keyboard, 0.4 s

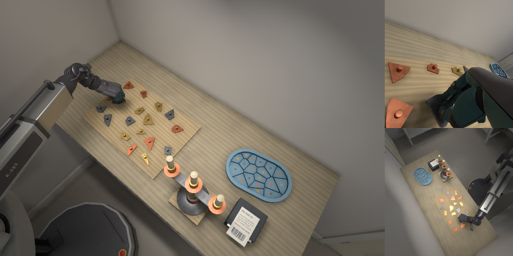R -359 894 669, 0 100 1, 100 0 8, 8, tips 16 36 122, 24 63 123, 7 57 123, -8 30 72, -18 31 65. Base. Camera 971, 1 87 49, 100 -1 0

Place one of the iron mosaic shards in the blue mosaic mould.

> d11 r55 w30 q15 x8
